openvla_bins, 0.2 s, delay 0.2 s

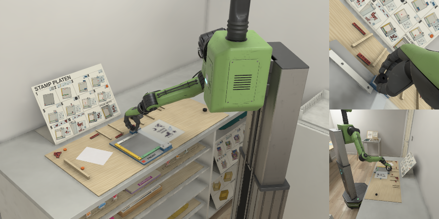R -158 88 1918, 0 79 62, -83 -35 44, 22, tips 15 30 124, 24 67 125, 7 66 125, -10 40 66. Base. Camera 1067, 2 -87 -49

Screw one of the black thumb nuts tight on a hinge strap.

128 128 128 114 188 169 11 129 130 128 128 128 128 128 128 128 128 128 127 128 128 128
